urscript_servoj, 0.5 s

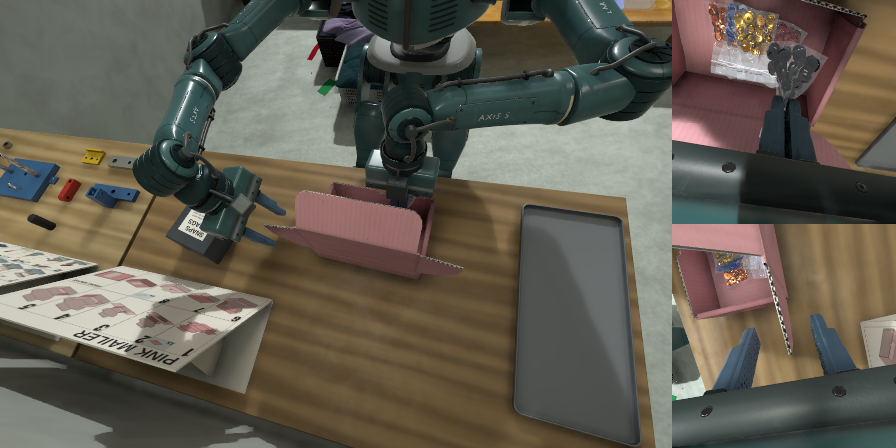R joints 88 24 -68 49 -82 99 -60, 599 -158 191, -9 39 -92, 100 -1 -10, 50. L joints 94 22 -87 93 83 -91 69, 503 53 151, 20 1 -98, 2 100 1, 2. Torso joints 316. Base. Camera 781 97 702, -37 -25 -90, -27 95 -16
servoj([1.5417, 0.4128, -1.1915, 0.8606, -1.4320, 1.7346, -1.0452]) # right
rq_move(140) # right
servoj([1.6339, 0.3847, -1.5143, 1.6165, 1.4410, -1.5910, 1.2051]) # left
rq_move(249) # left
set_torso([0.316])
set_base([0.000, 0.000, 0.0000])

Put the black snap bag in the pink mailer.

servoj([1.5421, 0.4126, -1.1911, 0.8597, -1.4317, 1.7348, -1.0453]) # right
servoj([1.5241, 0.2317, -1.5900, 1.5102, 1.3138, -1.4823, 1.2719]) # left
rq_move(243) # left
set_base([0.000, 0.000, 0.0004])
